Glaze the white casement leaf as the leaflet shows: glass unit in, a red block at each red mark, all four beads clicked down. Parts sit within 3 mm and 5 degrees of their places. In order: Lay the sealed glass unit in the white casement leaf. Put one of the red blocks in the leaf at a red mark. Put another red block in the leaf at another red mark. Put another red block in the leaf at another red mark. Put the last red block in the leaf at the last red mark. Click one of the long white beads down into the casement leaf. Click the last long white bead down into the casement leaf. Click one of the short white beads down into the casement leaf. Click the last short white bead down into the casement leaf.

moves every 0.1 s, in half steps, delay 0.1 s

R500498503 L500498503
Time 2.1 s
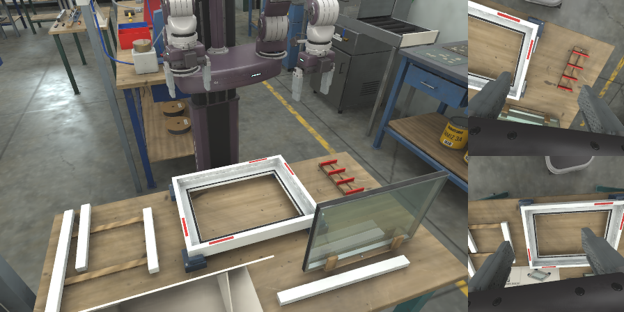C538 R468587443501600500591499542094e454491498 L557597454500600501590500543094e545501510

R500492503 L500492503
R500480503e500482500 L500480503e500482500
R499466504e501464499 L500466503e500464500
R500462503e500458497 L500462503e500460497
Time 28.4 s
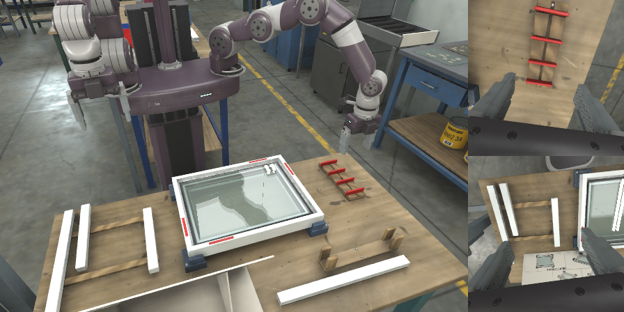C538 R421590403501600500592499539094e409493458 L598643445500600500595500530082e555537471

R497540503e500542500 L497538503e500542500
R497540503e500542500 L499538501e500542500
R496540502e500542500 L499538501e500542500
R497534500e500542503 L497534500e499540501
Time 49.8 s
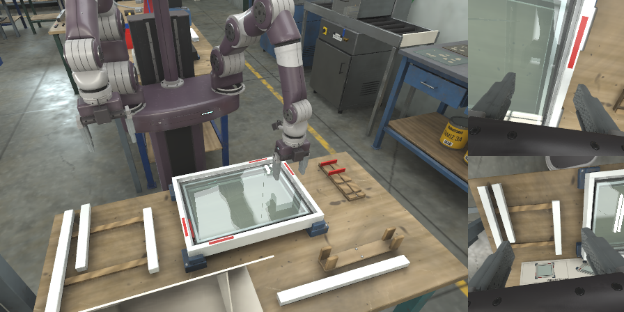C538 R421605403501600500592499539094e408510460 L545655431499600499595501531082e527536459

L600508583
L599510581
L599512581
L599514581
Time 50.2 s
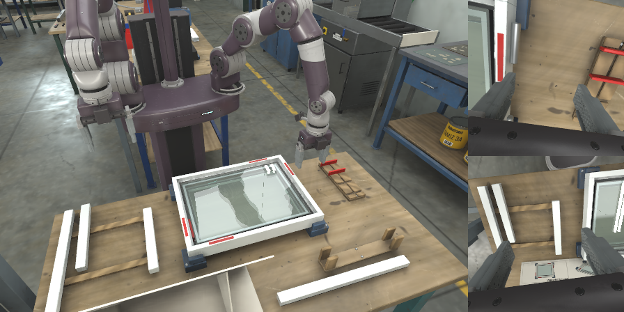C538 R421605403501600500592499539094e408510460 L566657447499600499595501531082e541539469

L596520579
L586526572503502497500
L559528551
L533526529
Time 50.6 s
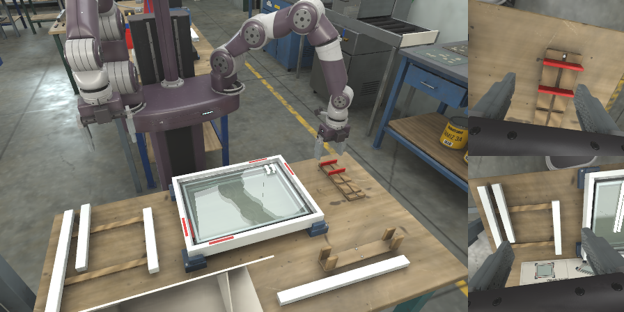C538 R421605403501600500592499539094e408510460 L586662463499600499595501530082e553545480

L513514512
hold
L499498501
hold
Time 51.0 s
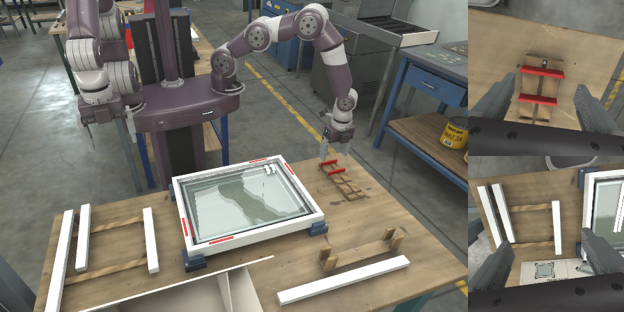C538 R421605403501600500592499539094e408510460 L591666467500600500595500530082e557549481

hold
hold
L497496500
L494496500
hold
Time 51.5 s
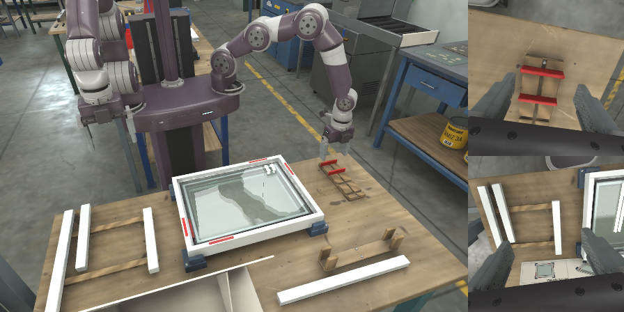C538 R421605403501600500592499539094e408510460 L591666467500600500595500530082e556549481

hold
hold
L494518500500498500500
L491538498
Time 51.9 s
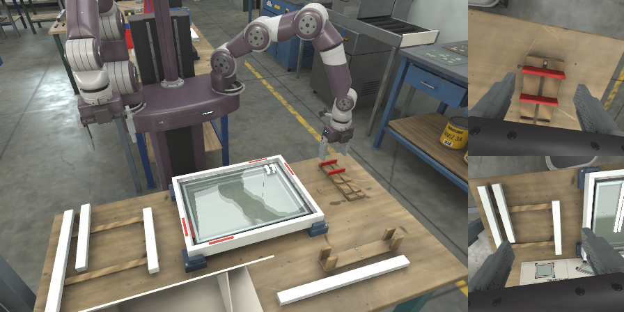C538 R421605403501600500592499539094e408510460 L590666467500600500595500530082e556549481

L491540498500498500500
L496528499
L499514501499500499500
hold
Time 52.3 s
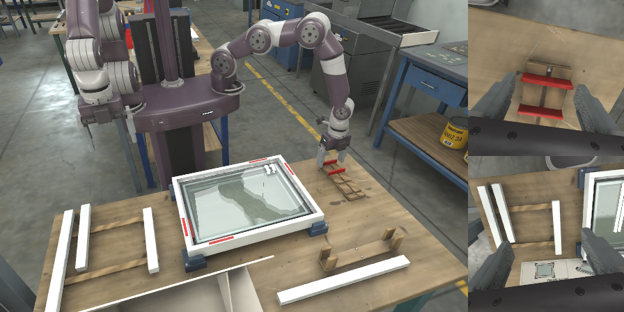C538 R421605403501600500592499539094e408510460 L589674466499600500595500531082e558555480

hold
hold
L497498500500500500460
L497498500500500500460
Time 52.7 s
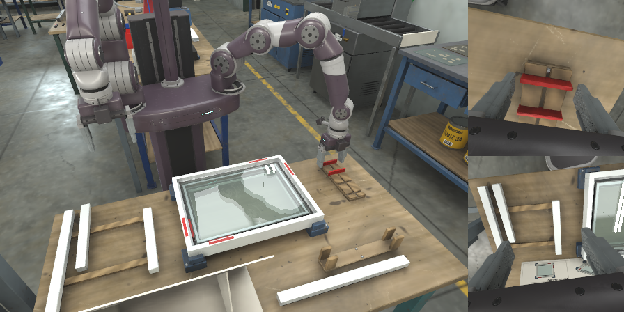C538 R421605403501600500592499539094e408510460 L589674466500600500595500531082e559555480

L497498500500500500460
L499498501500500500490
L499498501500500500490
L499498501500500500490
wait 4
L496470502
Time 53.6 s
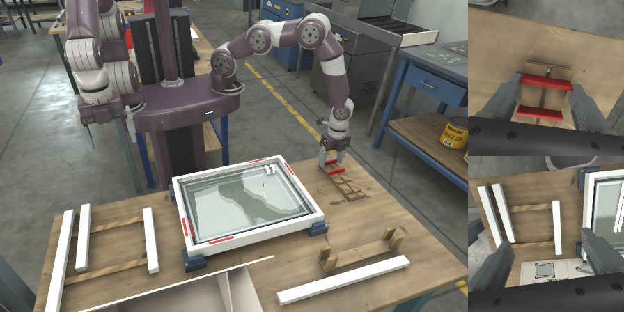C538 R421605403501600500592499539094e408510460 L589674466500600500595500531069e559555480

L492440500
L468426493
L440426483501500501500
L415432477504500501500
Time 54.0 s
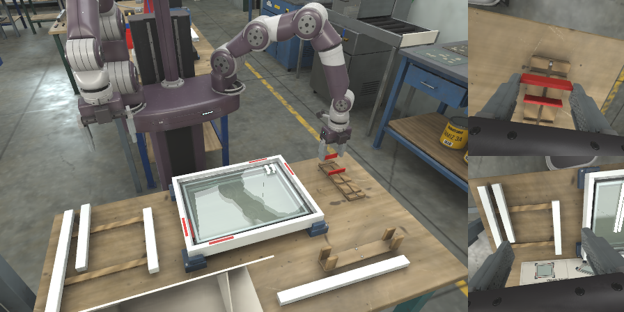C538 R421605403501600500592499539094e408510460 L587664466500600500595500531069e554547480

L400442474507500504500
Re500502500 L392450473510500507500e436446469
L388456475516500509500
Re501492496 L384470476523500510500e464478481
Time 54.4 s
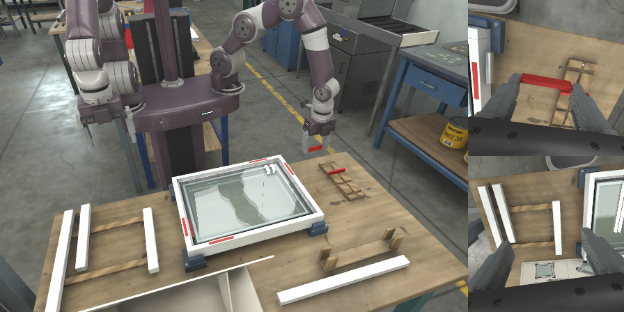C538 R421605403501600500592499539094e408510460 L567652460499600505595499531069e540533476

L380484478526500510500
L378496476520500507500
L380508478512500505500
L386520480506500505500
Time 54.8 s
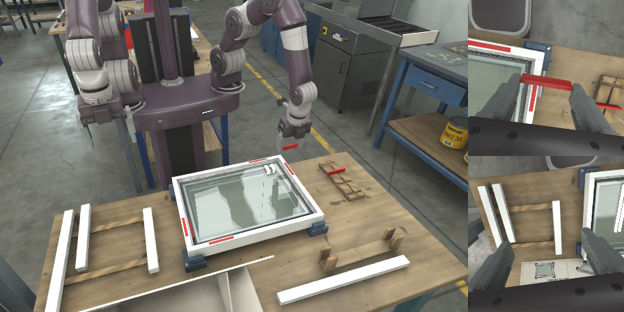C538 R421605403501600500592499539094e408509459 L543647455494598521595499531069e527529467

L399530484
L433532491502500504500
L464528498
L486518501
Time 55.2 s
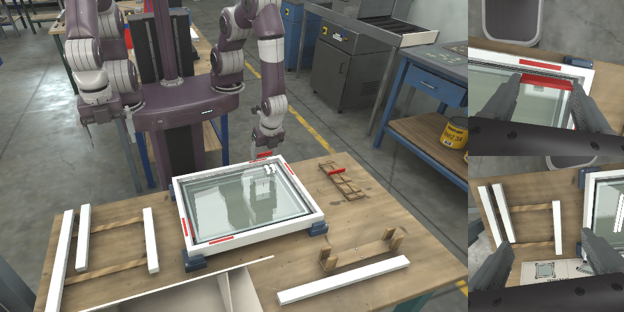C538 R421605403501600500592499539094e408509459 L523653452493597525595499531069e517532458

hold
hold
hold
L499512501504500501500
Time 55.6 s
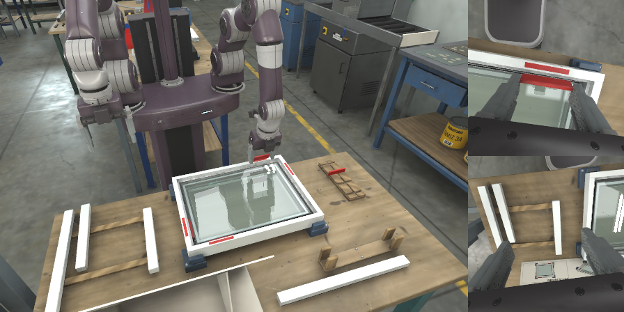C538 R421605403501600500592499539094e408509459 L521655452492597525595500531069e517533457

L499526501510500504500
L500530500513500504500
L500524500510500504500
L499518501
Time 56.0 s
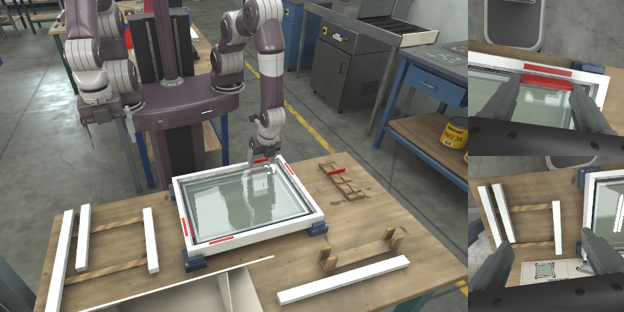C538 R421605403501600500592499539094e408509459 L521660451490595531595500531069e519539452

L500512503
L500506500500500500500
L501502499
L501502496497500500500
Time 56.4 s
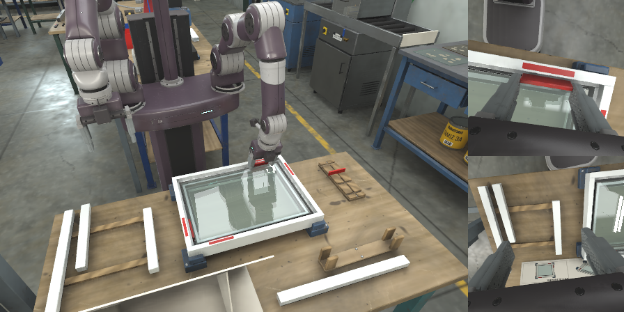C538 R421605403501600500592499539094e408509459 L521662451489594533595500531069e520542450

L501502499493500499500
L500500503480500493500
L500500503467502489500
L500502506464500489500
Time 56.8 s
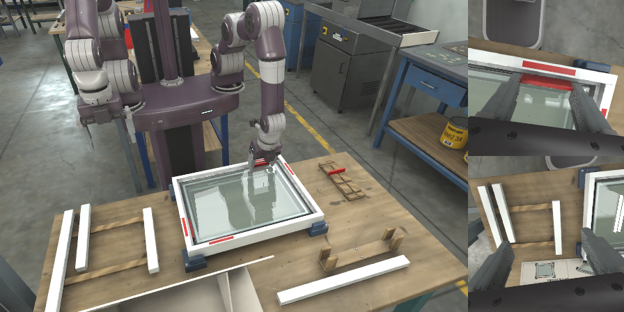C538 R421605403501600500592499539094e408509459 L522663451491596527595500531069e519540452

L499504507470500489500
L499508507478500491500
L499512507487500496500
L498514509493500499500
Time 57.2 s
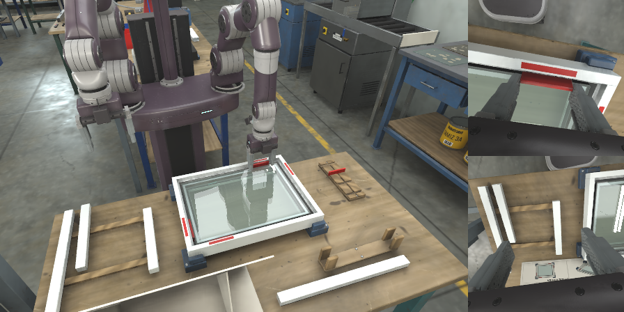C538 R421605403501600500592499539094e408509459 L522663451500600503595499531069e518536458

hold
hold
hold
hold
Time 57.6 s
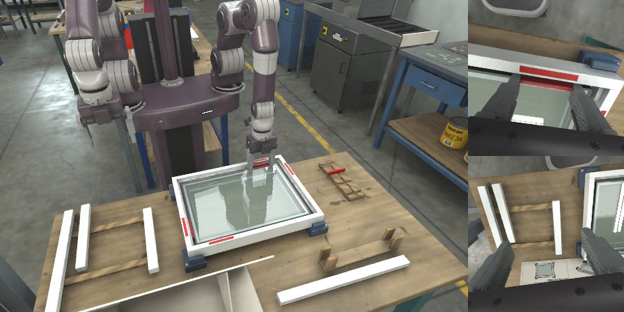C538 R421605403501600500592499539094e408509459 L521664451500600499595500531069e517538460

L500500506
hold
L500500506503500500510
L500500506503500500504
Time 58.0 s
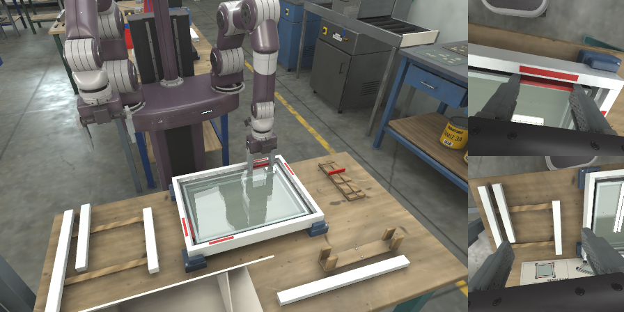C538 R421605403501600500592499539094e408509459 L521664451500600499595500531069e517538460

hold
hold
L500496500
L504488496
